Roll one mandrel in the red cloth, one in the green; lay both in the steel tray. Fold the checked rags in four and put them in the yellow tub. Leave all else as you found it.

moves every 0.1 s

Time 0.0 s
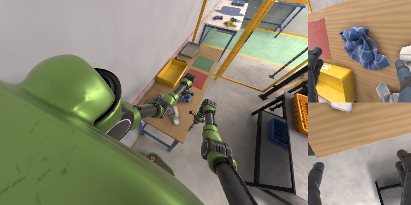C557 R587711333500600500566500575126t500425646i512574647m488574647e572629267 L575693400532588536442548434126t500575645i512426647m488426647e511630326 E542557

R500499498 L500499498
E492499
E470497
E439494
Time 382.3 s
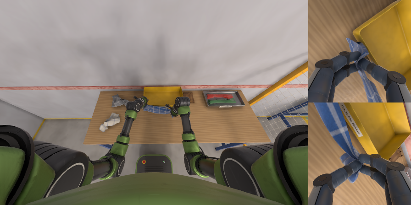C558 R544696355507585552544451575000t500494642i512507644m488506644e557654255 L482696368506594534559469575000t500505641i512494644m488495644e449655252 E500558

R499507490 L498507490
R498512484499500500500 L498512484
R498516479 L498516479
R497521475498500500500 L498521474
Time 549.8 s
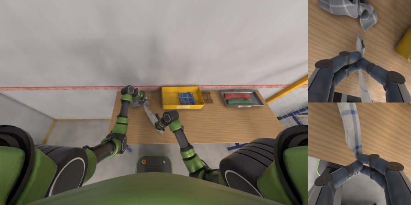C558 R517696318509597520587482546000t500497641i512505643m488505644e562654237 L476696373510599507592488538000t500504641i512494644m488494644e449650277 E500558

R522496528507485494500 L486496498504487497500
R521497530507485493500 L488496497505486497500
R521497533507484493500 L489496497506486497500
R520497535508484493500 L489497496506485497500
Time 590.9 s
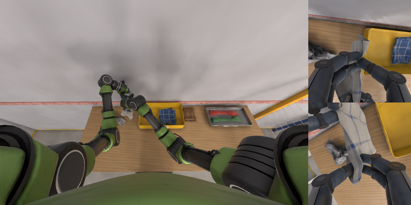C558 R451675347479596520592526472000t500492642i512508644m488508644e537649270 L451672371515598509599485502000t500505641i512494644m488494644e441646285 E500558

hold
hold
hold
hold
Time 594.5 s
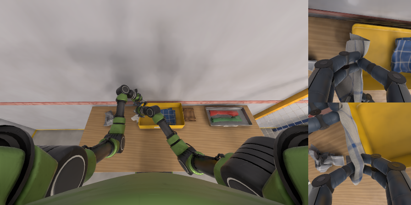C558 R470698345473594521590532472000t500492642i512508644m488508644e551654256 L470696369510599510599490501000t500505641i512494644m488494644e448649277 E500558

R542511498500500505500 L541510500501499505500
R538513498500500505500 L538512500501499505500
R536516498500500505500 L536514500500500505500
R534519498500500505500 L534517499500500505500
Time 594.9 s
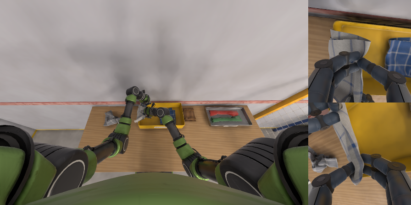C558 R485702345467592521588538472000t500492642i512508644m488508644e555655250 L485700370503599510600497502000t500505641i512494644m488494644e452649278 E500558

R533521498500500505500 L533520499501500505500
R532523498501500505500 L532522499501500505500
R532525497501500506500 L531523499501500506500
R531527497500500506500 L530524499501500505500
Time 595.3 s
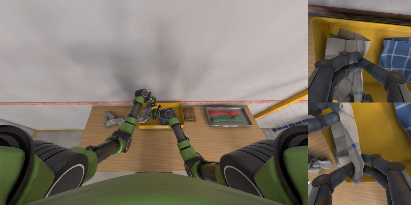C558 R496710345461590521585544472000t500492642i512508644m488508644e557655247 L496708369496599510600504502000t500505641i512494644m488494644e457648280 E500558

R530527498500501505500 L529525499501500505500
R528528498500501505500 L527526500501500504500
R527528498500501504500 L526526500500500504500
R526529498500500504500 L524527500500500503500
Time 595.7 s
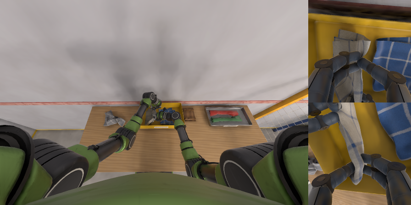C558 R505719345455587521582549472000t500492642i512508644m488508644e557655247 L505717370490599510600510502000t500505641i512494644m488494644e462645284 E500558

R525529497500500504500 L523528499501500503500
R522529497500500504500 L521527499501500503500
R519527497500500503500 L519525499
R515522498501500502500 L515520499
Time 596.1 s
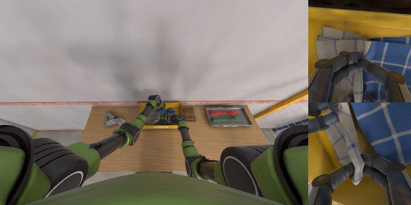C558 R512728345451585521580553472000t500492642i512508644m488508644e557655250 L512726369486599510599513502000t500505641i512494644m488494644e468641289 E500558

R512517498 L510515500501500501500
R507510498500500501500 L505509500
L502504499
hold
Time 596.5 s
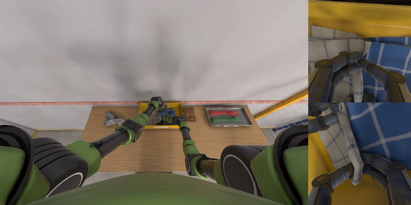C558 R516733345449584521579555472000t500492642i512508644m488508644e557655253 L516731369485598510599515502000t500505641i512494644m488494644e471639292 E500558

hold
hold
R502500498t500520489i500484493m500485493 L500498500t500484492i500513494m500513494
R503499498t500518490i500485494m500486494 L502497500t500487494i500511495m500511495
R505498498t500513494i500490496m500491496 L504496500t500492497i500507497m500507497
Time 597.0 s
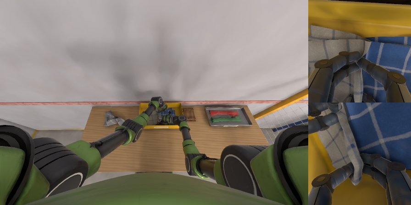C558 R517733345449584521579555472000t500492642i512508645m488508644e557655253 L517731369485598511599515502000t500505641i512493644m488494644e471639292 E500558

R505498497t500501500i500501500m500501500 L504496500t500503501i500498500m500497500
R505498497t500492503i500508502m500508503 L504496499t500512504i500491502m500491502
R505498498t500490503i500509502m500510503 L504497499t500512504m500491502
R505497499t500486502i500511501m500511502 L504497498t500514503i500489502m500488502
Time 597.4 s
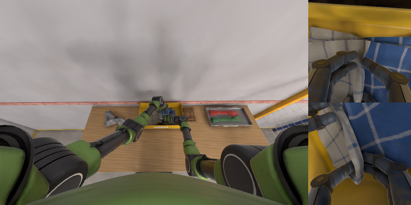C558 R518733345449584520579555472010t500486645i512514646m488514646e557655252 L518730370485598511599515502009t500514645i512487646m488487646e472638293 E500558

R505497500t500494501i500505501m500505501 L505497499t500506501i500494501m500494501
R505497499t500494500i500506500m500506500 L505497499t500507500i500493500m500493500
R505497499 L505497499t500503500i500496500m500497500
R505497499t500495500i500506500m500506500 L504496499t500506500i500494500m500494500
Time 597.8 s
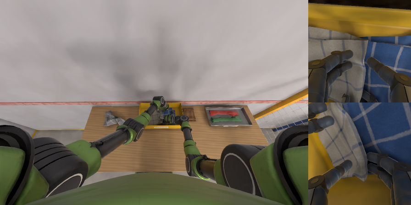C558 R520732345449584521579555472027t500477645i512521647m488521647e558655252 L520729370485598511599515502026t500522646i512479646m488479647e473638293 E500558

R505496499i500504500 L504495499t500504500
R504493499 L504492499
R504488499t500498500 L504488498i500498500m500498500
R505480499t500499500i500501500 L504482498t500501500
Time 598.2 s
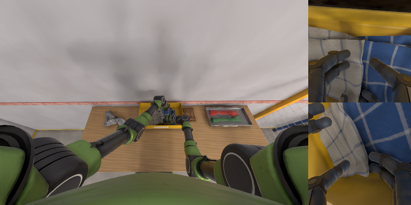C558 R522730345449584521579555472034t500474646i512525647m488525647e558655251 L522728370485598511599515502034t500526646i512475647m488475647e473638293 E500558

R506474499t500499500i500501500m500501500 L504477498m500499500
R508469499501500498500 L503472497
R510466498501498496500t500499500i500501500m500501500 L501469497500501499500t500501500i500499500m500499500
R511465497502496492500i500501500 L498468496501502497500
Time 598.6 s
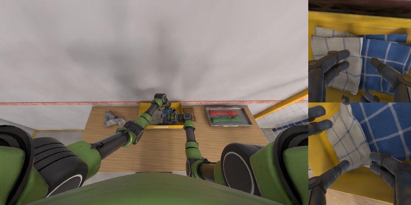C558 R525720345451585521580553473036t500473646i512526647m488526647e557655246 L523718369486598511599514502036t500527646i512474647m488474647e472640290 E500558

R512466494503494489500t500499500i500502500m500501500 L495469494502502495500t500502500i500498500m500499500
R512467490503492486500t500499500 L490469492503502494500t500501500i500499500m500499500
R513467486503491485500t500499500m500502500 L486470490503503494500t500501500i500499500m500499500
R513470483503492486500t500499500 L482473488503503494500m500499500
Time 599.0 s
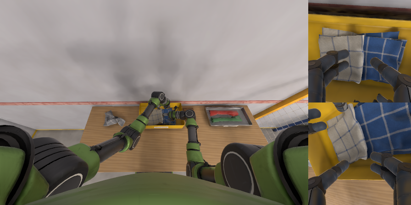C558 R530708342462590520589541482038t500472646i512527647m488527647e557655242 L521708367492599514600508499038t500528646i512473647m488473647e467645283 E500558

R513473483503493487500 L482476488502503494500
R511479485503494489500 L483481489502502495500
R508484489502495492500 L487486492502501496500
R504491493501497495500 L492492495
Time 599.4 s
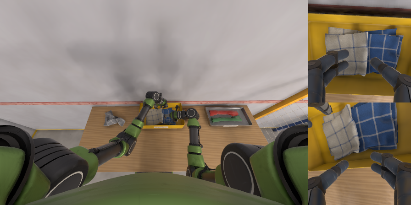C558 R534701338473594522595529490039t500471646i512528647m488528647e557655238 L516701364499598518600501497039t500528646i512473647m488473647e462648277 E500558

L496496497
hold
hold
hold
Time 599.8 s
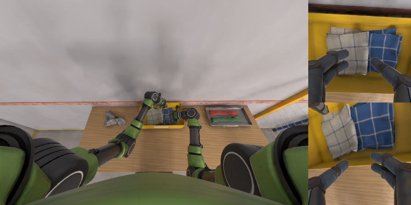C558 R535700337475594521596527491039t500471646i512528647m488528647e556654237 L515700363500598518600501497039t500528646i512473647m488473647e461649275 E500558

L492500498500501501500
L483500497500502501500
L471500495501504502500
L463499494501505503500
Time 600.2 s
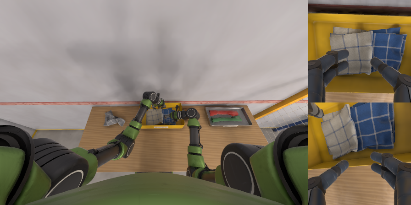C558 R535700337475594521596528491039t500471646i512528647m488528647e556654237 L510700363499598518600502494039t500528646i512473647m488473647e459650274 E500558

L455499492501506504500
L450500491501506504500
L448500490502507504500
L447501489502507505500
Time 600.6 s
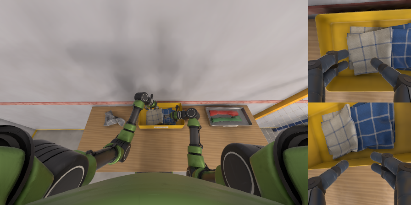C558 R535700337475594521596528491039t500471646i512528647m488528647e556654237 L496700361497598520599506488039t500528646i512473647m488473647e454652269 E500558

L448501488502507505500
L449501488501507505500
L449502487501507505500
L450502487501507505500
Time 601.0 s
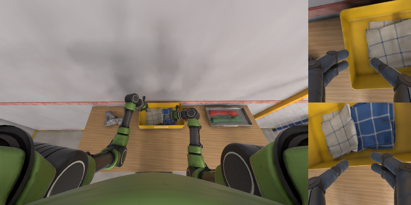C558 R535700337475594521596528491039t500471646i512528647m488528647e557654237 L476700357493597523597512479039t500528646i512473647m488473647e450653263 E500558

L450502486501507505500
L451503486501507505500
L450505484501508506500
L450509483500508506500
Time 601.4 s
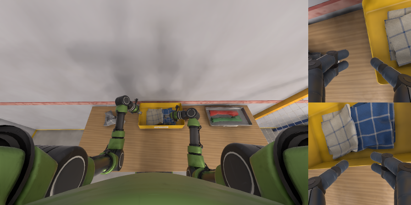C558 R535700337475594521596528491039t500471646i512528647m488528647e557654237 L458702352490596525594517470039t500528646i512473647m488473647e447654257 E500558

L450513481500509506500
L451517480500509506500
L452521480500509506500
L454523481500509506500
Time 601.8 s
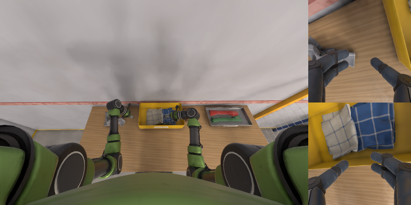C558 R535700337475594521596528491039t500471646i512528647m488528647e557654237 L441707346487595527589523460039t500528646i512473647m488473647e446655253 E500558

L457526483499509505500
L461528486498509504500
L467530490495508501500
L472530493492507499500
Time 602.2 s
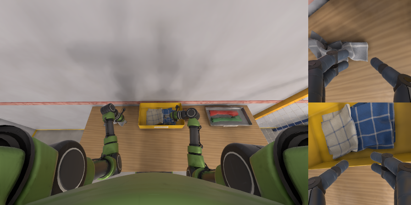C558 R535700337475594521596528491039t500471646i512528647m488528647e557655238 L427717341486596526583526450039t500528646i512473647m488473647e445655253 E500558

L479528495491506498500
L486522497493504498500
L493514498496503498500
L497506498498501499500
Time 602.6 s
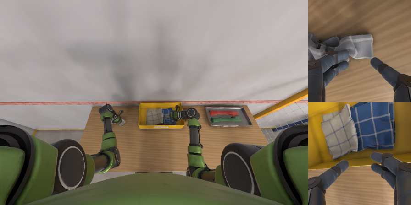C558 R535700337475594521596527491039t500471646i512528647m488528647e557655237 L422725339489598519581519444039t500528646i512473647m488473647e442654259 E500558

hold
hold
hold
hold
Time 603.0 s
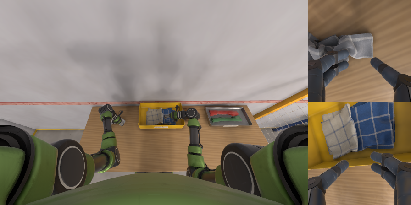C558 R535700337475594521596527491039t500471646i512528647m488528647e557655237 L421726339490598518580518443039t500528646i512473647m488473647e442654260 E500558

L499499499500498500500
L499499498500495500500t500501500i500499500m500499500
L497499497499491500500
L497500496499488499500t500502500i500498500m500498500
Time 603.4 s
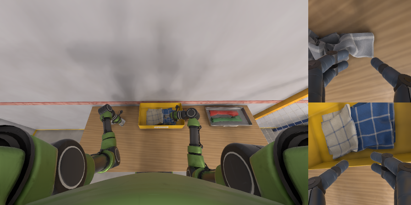C558 R535700337475594521596527491039t500471646i512528647m488528647e557654237 L420726339489598516584518449040t500529646i512472647m488472647e442654259 E500558

L496500495498485499500
L496500494498483499500t500502500i500498500m500498500
L495500495498482499500
L495501495499482498500i500498500m500498500
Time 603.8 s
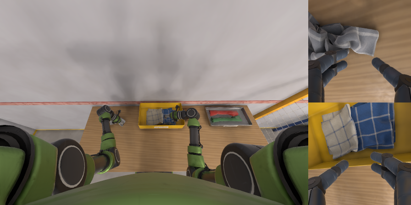C558 R535700337475594521596527491039t500471646i512528647m488528647e557654237 L419726337488599511593516466044t500531646i512470647m488470647e442654258 E500558

L496501495499482498500t500501500
L496501495498482499500t500502500
L496502495498482499500i500499500
L496502496498482499500t500502500i500498500m500498500
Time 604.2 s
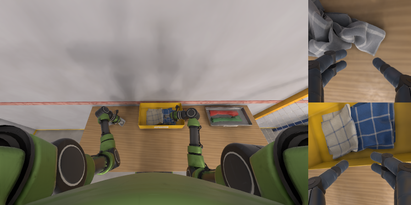C558 R535700337475594521596527491039t500471646i512528647m488528647e557654237 L417727336487599506598513487047t500533646i512469647m488469647e442654257 E500558

L497503496498482499500
L497503496499482499500t500502500i500498500m500498500
L497504496499482499500
L497505496499482498500t500502500i500497500m500497500
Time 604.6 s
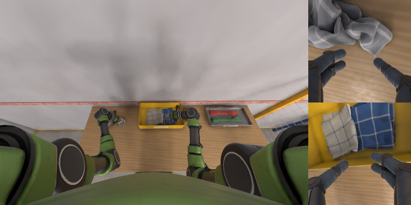C558 R535700337475594521596527491039t500471646i512528647m488528647e557654237 L416728335488599502599512508050t500534646i512467647m488467647e442654256 E500558

L497511497498482498500t500502500i500498500
L497516497498483499500t500502500i500498500
L498519498499486499500
L499519498499490500500
